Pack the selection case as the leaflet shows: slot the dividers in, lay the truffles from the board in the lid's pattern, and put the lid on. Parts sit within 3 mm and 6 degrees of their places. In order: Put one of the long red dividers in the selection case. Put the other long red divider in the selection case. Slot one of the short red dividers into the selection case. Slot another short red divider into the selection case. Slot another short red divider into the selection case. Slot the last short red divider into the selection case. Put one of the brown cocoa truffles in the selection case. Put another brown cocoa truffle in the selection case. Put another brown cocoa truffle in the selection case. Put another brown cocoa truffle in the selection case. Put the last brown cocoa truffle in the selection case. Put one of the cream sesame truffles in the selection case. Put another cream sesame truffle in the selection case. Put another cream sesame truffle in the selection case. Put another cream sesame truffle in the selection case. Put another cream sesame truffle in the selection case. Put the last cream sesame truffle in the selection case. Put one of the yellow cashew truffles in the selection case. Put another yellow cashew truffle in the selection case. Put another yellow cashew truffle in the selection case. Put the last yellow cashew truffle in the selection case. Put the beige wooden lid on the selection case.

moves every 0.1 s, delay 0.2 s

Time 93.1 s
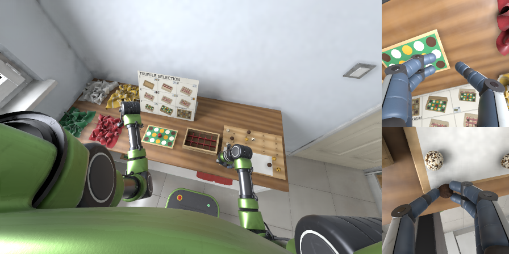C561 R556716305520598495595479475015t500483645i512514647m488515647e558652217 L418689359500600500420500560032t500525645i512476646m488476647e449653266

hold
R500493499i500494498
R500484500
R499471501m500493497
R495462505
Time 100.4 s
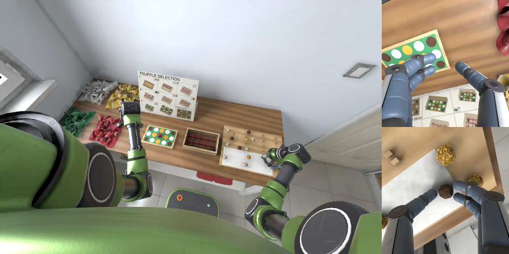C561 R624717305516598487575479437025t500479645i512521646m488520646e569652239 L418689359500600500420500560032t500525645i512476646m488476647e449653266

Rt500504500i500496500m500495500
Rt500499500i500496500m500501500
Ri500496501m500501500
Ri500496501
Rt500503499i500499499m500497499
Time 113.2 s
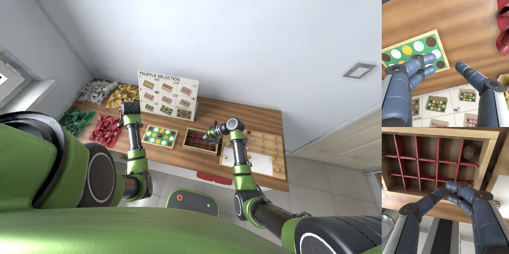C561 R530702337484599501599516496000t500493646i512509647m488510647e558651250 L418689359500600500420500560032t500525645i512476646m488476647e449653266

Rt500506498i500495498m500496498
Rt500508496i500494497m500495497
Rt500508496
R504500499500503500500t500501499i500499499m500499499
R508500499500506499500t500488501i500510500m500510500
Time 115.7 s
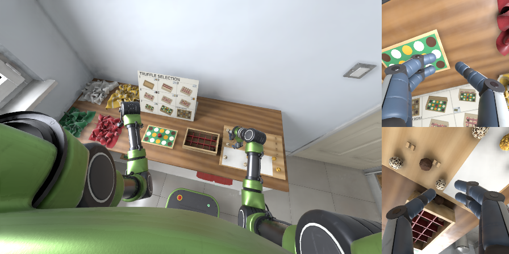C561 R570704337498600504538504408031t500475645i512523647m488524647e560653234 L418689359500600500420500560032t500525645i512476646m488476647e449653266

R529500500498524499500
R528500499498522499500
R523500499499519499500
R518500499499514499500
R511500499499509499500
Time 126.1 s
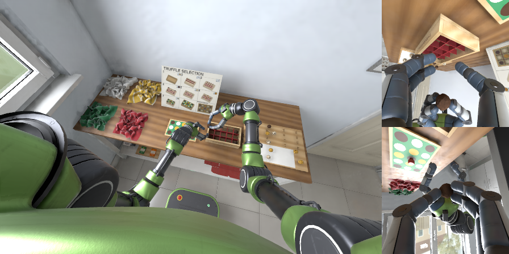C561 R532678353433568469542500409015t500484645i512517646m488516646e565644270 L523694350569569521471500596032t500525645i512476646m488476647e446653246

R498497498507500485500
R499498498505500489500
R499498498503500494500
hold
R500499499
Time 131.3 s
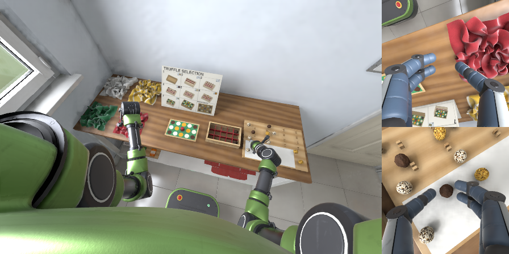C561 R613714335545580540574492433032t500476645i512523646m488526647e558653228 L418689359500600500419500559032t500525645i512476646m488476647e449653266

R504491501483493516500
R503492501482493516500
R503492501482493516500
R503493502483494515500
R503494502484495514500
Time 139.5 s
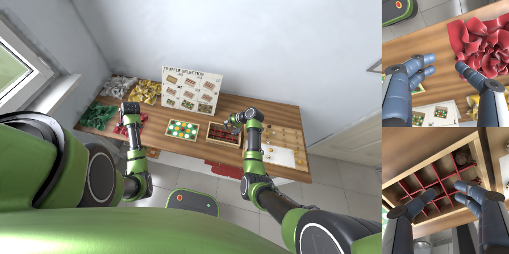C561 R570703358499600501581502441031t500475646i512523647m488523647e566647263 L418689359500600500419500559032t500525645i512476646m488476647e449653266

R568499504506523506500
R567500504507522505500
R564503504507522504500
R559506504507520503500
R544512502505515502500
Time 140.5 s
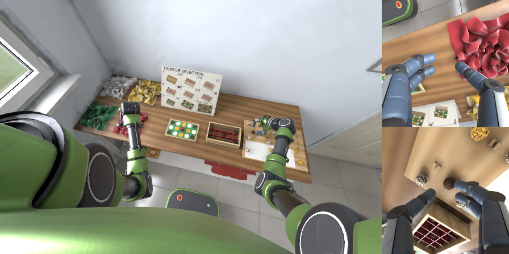C561 R612708362491598518542520411031t500475646i512523646m488524647e580644263 L417689359500600500419500559032t500525645i512476646m488476647e449653266

hold
R499508498
R497516499
R497521499
R498520499501500500500
R499514499
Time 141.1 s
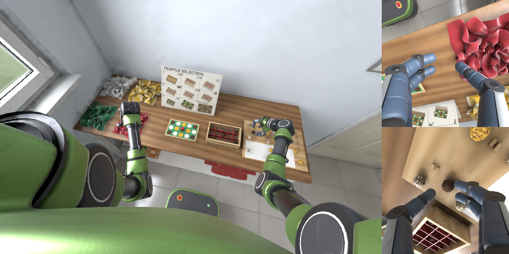C561 R612711362491598518542520411031t500475646i512523646m488524647e580644263 L417689359500600500419500559032t500525645i512476646m488476647e449653266

hold
hold
Rt500505500i500497501m500498501
Rt500506500i500496501m500497501
R499502499t500506500i500495500m500497501
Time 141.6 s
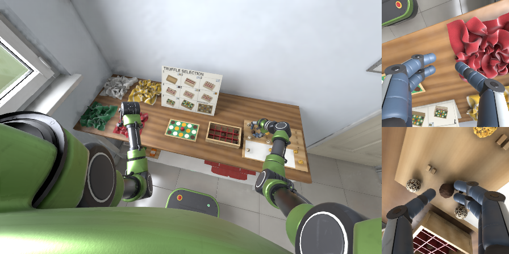C561 R612716362491598519542521411029t500475646i512523646m488521646e581643265 L417689359500600500419500559032t500525645i512476646m488476647e449653266

Rt500506500i500494500m500497501
Rt500506500i500494500m500496501
Rt500501500i500495500m500501501
Ri500495500m500501500
Rt500505498i500498499m500496499
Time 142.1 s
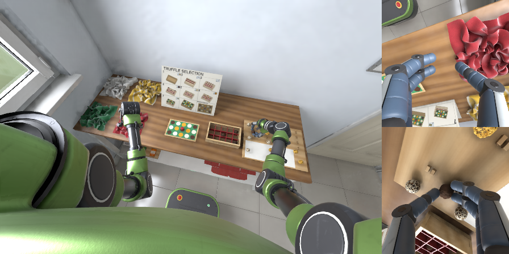C561 R612716362491598519542521411017t500482646i512516647m488516647e580643264 L417689359500600500419500559032t500525645i512476646m488476647e449653266

Rt500509497i500496498m500494498
Rt500512495i500495497m500492497
Rt500511496
Ri500494498
Rt500509497m500492497
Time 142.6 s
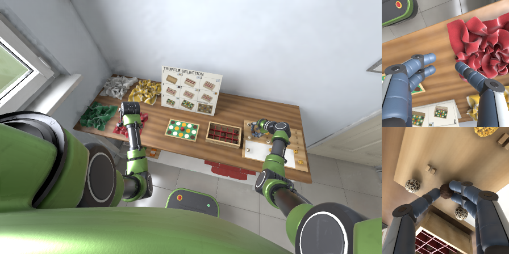C561 R612716362491598519542521411015t500484645i512515646m488516647e580644264 L417689359500600500419500559032t500525645i512476646m488476647e449653266

hold
hold
R500491499
R499481499
R494467498500497500500
R487459497500492500500
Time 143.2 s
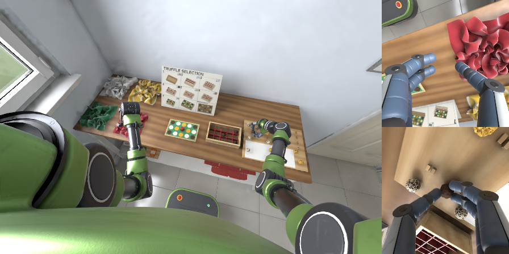C561 R612715362491598519542521412013t500485645i512515646m488515646e580644264 L417689359500600500419500559032t500525645i512476646m488476647e449653266

R477465496499486500500
R470478495499481500500
R465491495499477500500
R463497495499475500500
R462498495499475499500
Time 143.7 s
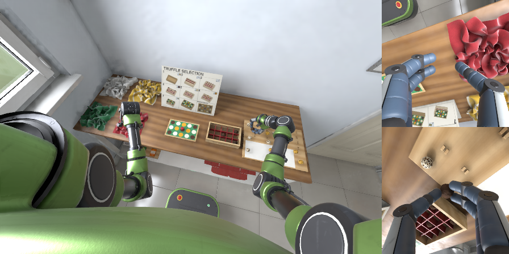C561 R604703361489598517556520419013t500485645i512515646m488515646e578645262 L417689359500600500419500559032t500525645i512476646m488476647e449653266

R462499495499475499500
R462499494499476499500
R462499494499476500500
R462499494500476500500
R462499495500475500500t500507498i500493498
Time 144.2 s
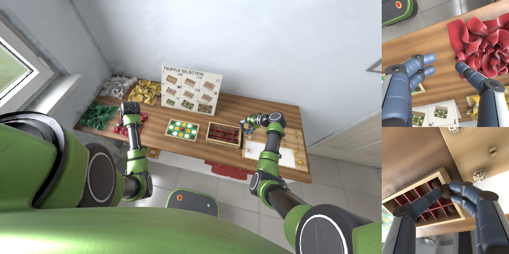C561 R588702359485598511581518444013t500485645i512515646m488515646e575645264 L417689359500600500419500559032t500525645i512476646m488476647e449653266

R462499495500475500500
R462499495499475499500
R462499494499476499500
R462499494499476499500
R462499494500476500500
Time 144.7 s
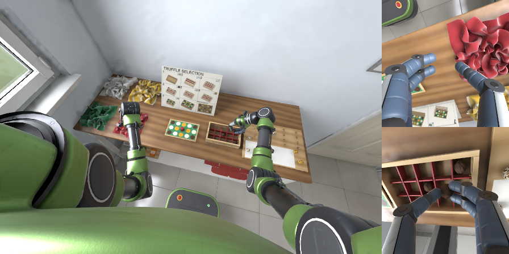C561 R572702357484599505596517476013t500485645i512514646m488515646e572644267 L417689359500600500419500559032t500525645i512476646m488476647e449653266

R462499494500475500500
R462499494500475500500
R462499494500475499500
R462499494500476499500
R462499495500476499500
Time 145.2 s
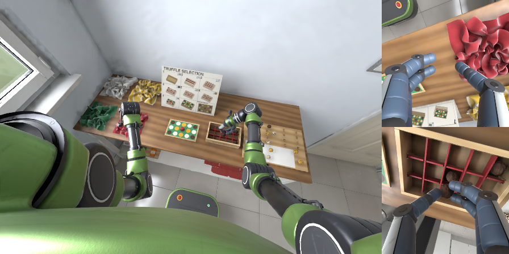C561 R556702355484599499598516511013t500485645i512514646m488515646e567642272 L417689359500600500419500559032t500525645i512476646m488476647e449653265

R463500494500476499500
R465502495500478500500
R472505495500482500500
R480508496500487500500
R490506497
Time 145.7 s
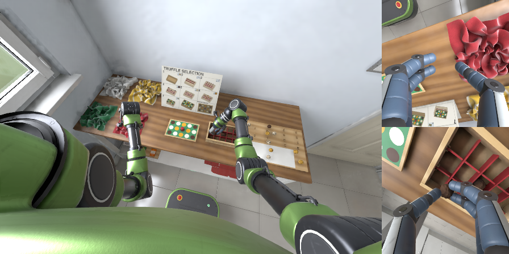C561 R540703353487599494589514544013t500485645i512514646m488515646e561640277 L418689359500600500419500559032t500525645i512476646m488476647e449653265

R496503498
hold
hold
hold
R500507499
R500513499
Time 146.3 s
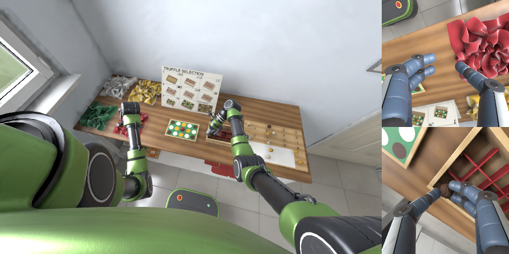C561 R537705352488599493585514551013t500485645i512514646m488515646e559638280 L417689359500600500419500559032t500525645i512476646m488476647e449653265

R500517499
R501515499t500506498i500495498m500494498
R501510499t500502499i500498499m500498499
Rt500499500i500501500m500501500
Rt500498500i500502500m500502500
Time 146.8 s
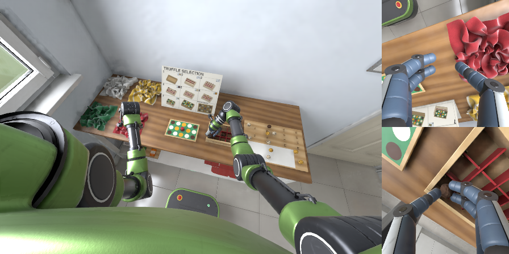C561 R537710352488599493585514551013t500485645i512514646m488515646e559637281 L418689359500600500419500559032t500525645i512476646m488476647e449653265

Rt500497500i500503500m500503500
hold
hold
Rt500497500m500499500
Rm500499500
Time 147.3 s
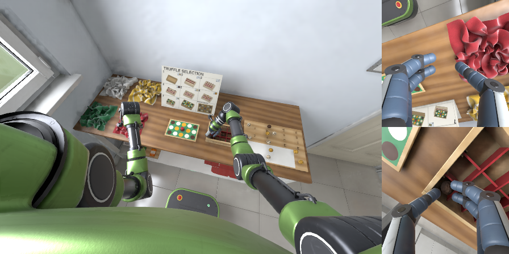C561 R537711352488599493585514551018t500483645i512517647m488518646e559637281 L417689359500600500419500559032t500525645i512476646m488476647e449653265

Rt500497501
Rt500496501
hold
Rt500496501
Rt500496501
hold
R500495499t500496501
R501487499500501500500
R507479500500505500500t500490501i500505500m500505500
R517476502500511500500t500493500
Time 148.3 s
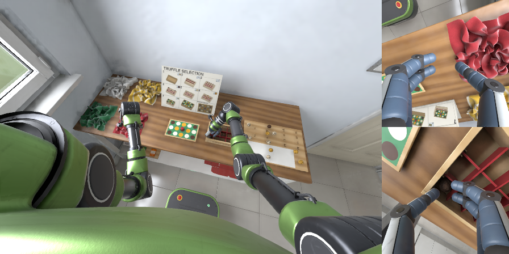C561 R537711352488599493585514551020t500481645i512518647m488518646e559637281 L417689359500600500419500559032t500525645i512476646m488476647e449653265

R526480503500517501500t500498500
R532488504500521501500i500502500
R535494505500523501500m500501500
R535498505500524501500i500501500
R535499506500524500500m500501500
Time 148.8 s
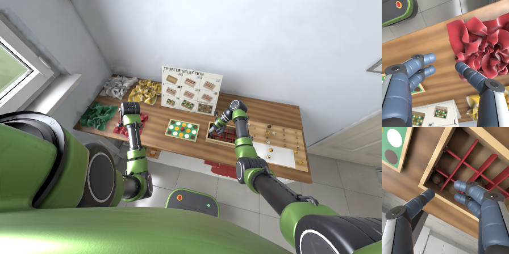C561 R544703354487599495592514536031t500474646i512523647m488523646e562640277 L418689359500600500419500559032t500525645i512476646m488476647e449653265

R535499506500524500500
R535499506500524500500
R535500505500524501500
R535500505500524501500
R535499505500524501500
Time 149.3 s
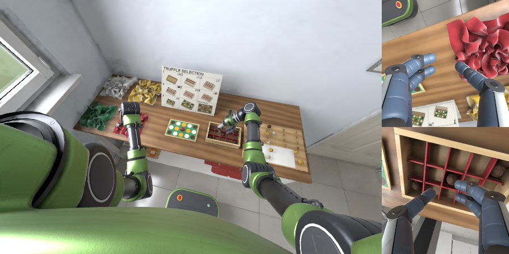C561 R558703357485599500599515502031t500475646i512523647m488524646e568642273 L417689359500600500419500559032t500525645i512476646m488476647e449653265

R535499505501524500500
R535499505501524500500
R535500506501524500500
R535499506501524500500
R535499506500524500500
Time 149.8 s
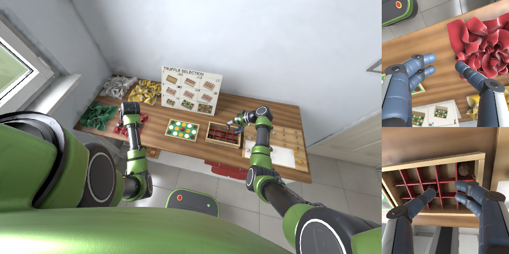C561 R573703359484599505593516468031t500475646i512524647m488524646e572643269 L417689359500600500419500559032t500525645i512476646m488476647e449653265

R535499505500524500500
R534500505501524501500
R534500505501524500500
R534499506501524500500
R534499506501524500500
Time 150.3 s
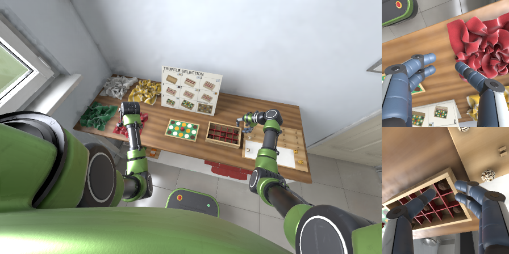C561 R588703362486599510577517438031t500475646i512524647m488524646e575644266 L417689359500600500419500559032t500525645i512476646m488476647e449653265

R534499506501524500500
R534499506501524500500
R534499506501524500500
R535499506501524500500
R535499506501524500500
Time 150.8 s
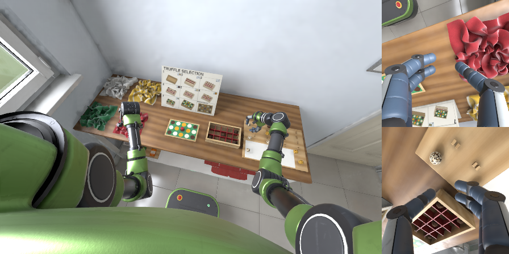C561 R602703366490598515550518416031t500475646i512524647m488524646e577644265 L417689359500600500419500559032t500525645i512476646m488476647e449653266

R534499506501524499500
R534499506501524499500
R534499506501525499500
R534499506501524499500
R534499506501524499500
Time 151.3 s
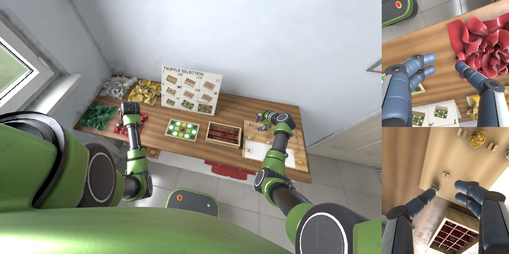C561 R617703368496598519518519404032t500475646i512524647m488524646e580643266 L417689359500600500419500559032t500525645i512476646m488476647e449653266

R534499506501524500500
R534499506501524500500
R533501506501524499500
R532503506501523499500
R527508505501519499500
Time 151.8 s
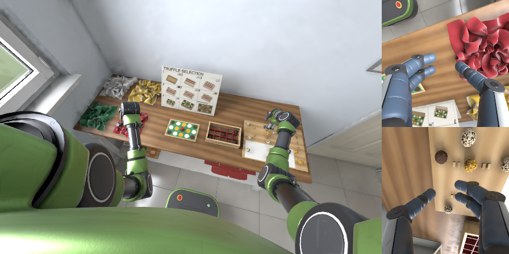C561 R632703371502598520483520403032t500475646i512524647m488524646e583640270 L417689359500600500419500559032t500525645i512476646m488476647e449653265

R519513503501514499500
R511514501500508499500
R505510500500504499500
hold
hold
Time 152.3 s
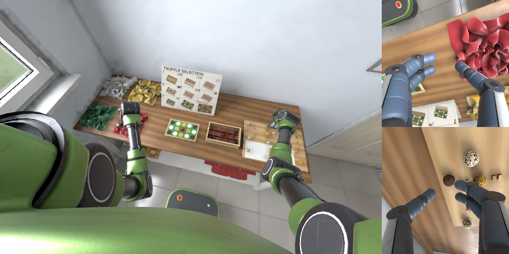C561 R642707373508598519460521411032t500475646i512524647m488524646e587636275 L417689359500600500419500559032t500525645i512476646m488476647e449653265

hold
hold
R499507499
R500516499
R500522500
R500521500
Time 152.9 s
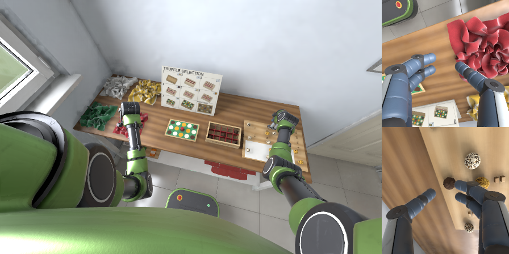C561 R643709374509598519459521411032t500475646i512524647m488524646e587636276 L417689359500600500419500559032t500525645i512476646m488476647e449653265

R499515499
hold
R499502498
Rt500505500i500496500m500498501
Rt500506500i500495500m500497501
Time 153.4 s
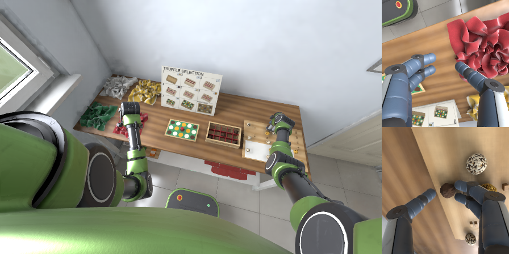C561 R643716374509598519459521411031t500475646i512524647m488522646e589633279 L417689359500600500419500559032t500525645i512476646m488476647e449653265

Rt500506500i500495500m500497501
Rt500506500i500495500m500496501
Rt500506500i500495500m500496500
Rt500501500i500499500m500499500
Rt500504498i500497499m500497499
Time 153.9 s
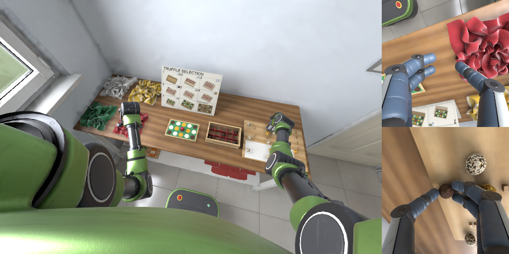C561 R643717374509598519459521411020t500482646i512519647m488518647e589633279 L417689359500600500419500559032t500525645i512476646m488476647e449653265

Rt500507497i500495498m500495498
Rt500510496i500493497m500493497
hold
Ri500493498m500493498
hold
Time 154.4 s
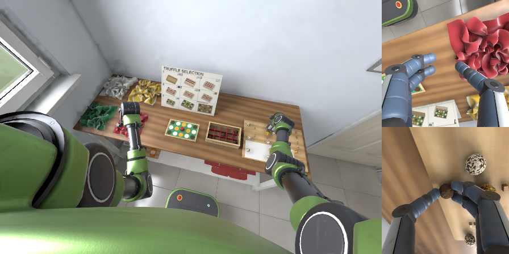C561 R643717374509598519459521411017t500484645i512517647m488517647e589633279 L417689359500600500419500559032t500525645i512476646m488476647e449653265

hold
R500490499
R498479499
R492465499500498500500
R481458498500495500500
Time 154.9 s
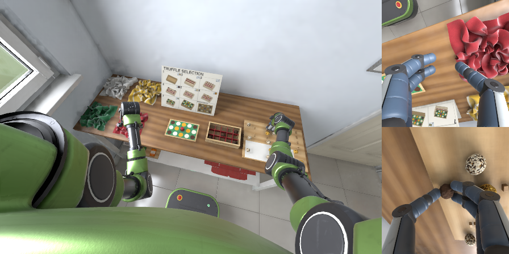C561 R643716374509598519459521411016t500484645i512517647m488517647e589633278 L417689359500600500419500559032t500525645i512476646m488476647e449653265

R463465498499490500500
R447479497499485501500
R435491497498482501500
R431497497499481501500
R430499498499481501500
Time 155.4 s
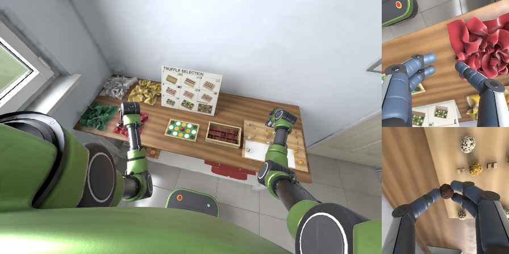C561 R632703374507598519467520408016t500484645i512517647m488517647e582640271 L417689359500600500419500559032t500525645i512476646m488476647e449653266

R430499497499480501500
R430499497498480501500
R430500497498480500500
R429500497499480500500
R429499497499480500500
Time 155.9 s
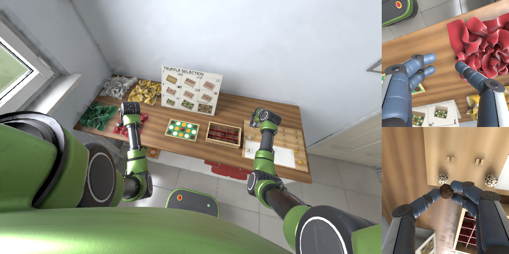C561 R603702373501598518494518402016t500484645i512517647m488517647e572645264 L417689359500600500419500559032t500525645i512476646m488476647e449653266

R430499497499480501500
R430499497498481501500
R430499498499481501500
R430500497499481500500
R432500497499481500500t500507498m500492497
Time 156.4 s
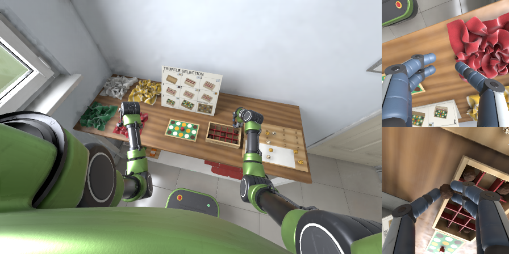C561 R574702372497599516523516404016t500484645i512517647m488517647e564647261 L417689359500600500419500559032t500525645i512476646m488476647e449653266

R436501497499482500500
R450505498499485500500
R465508498499490501500
R482507499
hold
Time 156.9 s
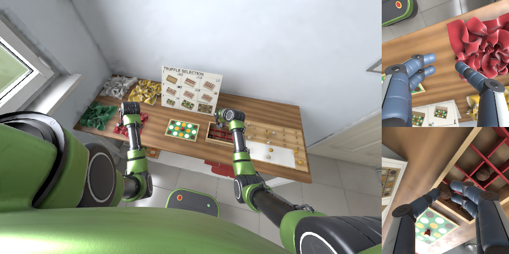C561 R546703371494599513547514413016t500484645i512517646m488516646e559647262 L418689359500600500419500559032t500525645i512476646m488476647e449653266

R498501499500499500500
hold
hold
hold
R501506498
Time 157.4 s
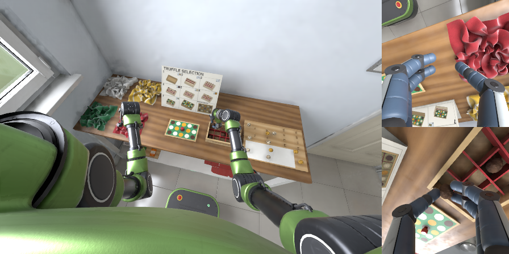C561 R541705372493599512551514415016t500484645i512517646m488516646e557647263 L417689359500600500419500559032t500525645i512476646m488476647e449653266

R501512498
R501516498
R500514498t500506498i500495498m500495498
R500510498t500502499i500498499m500498499
Rt500499500i500501500m500501500
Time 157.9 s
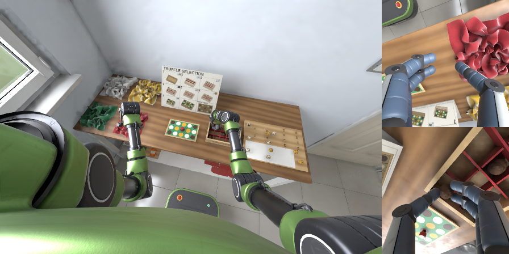C561 R541709371493599512551514415016t500484645i512517646m488516646e558647264 L418689359500600500419500559032t500525645i512476646m488476647e449653266

Rt500498500i500502500m500502500
Rt500497500i500503500m500503500
hold
hold
Rt500497500
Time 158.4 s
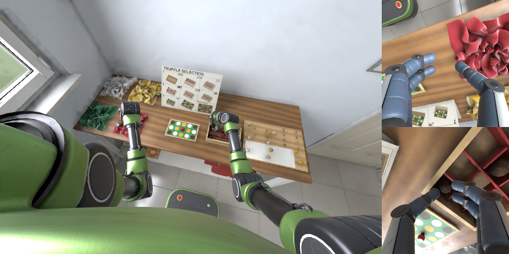C561 R541711371493599512551514415020t500482645i512519646m488519646e557646264 L418689359500600500419500559032t500525645i512476646m488476647e449653266

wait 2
Rt500497501
hold
Rt500496501
hold
Rt500496501
R500494500
R501486499t500496501
R509479494500498500500t500492501i500503500m500503500
R522476485498497499500t500495500
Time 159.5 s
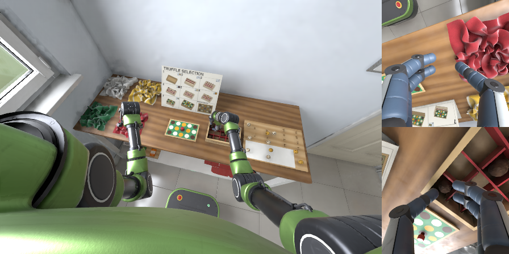C561 R541711371493599512551513415023t500480645i512520646m488520646e557647264 L417689359500600500419500559032t500525645i512476646m488476647e449653266

R536479477497495498500t500499500m500503500
R547486470495494497500
R554494466494492496500i500501500
R557498464494492496500
R557499464494492496500
